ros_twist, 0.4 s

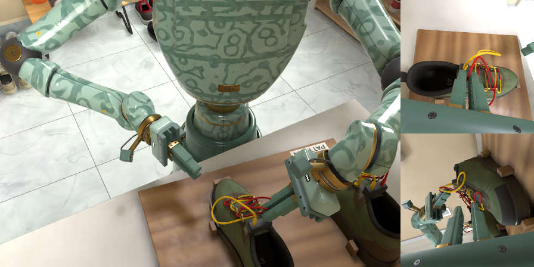R 468 -99 137, 76 65 -9, -10 -3 -99, 14. L 605 34 196, 6 -64 -77, -100 -10 0, 6. Base. Camera 1000 -104 862, -66 2 -75, 3 100 1

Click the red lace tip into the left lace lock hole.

right_twist: {linear: {x: 0.000, y: 0.000, z: 0.000}, angular: {x: 0.00, y: 0.00, z: 0.00}}
right_gripper: {position: 0.014}
left_twist: {linear: {x: -0.002, y: 0.002, z: -0.018}, angular: {x: 0.00, y: 0.00, z: 0.00}}
left_gripper: {position: 0.000}
cmd_vel: {linear: {x: 0.000, y: 0.000}, angular: {z: 0.000}}
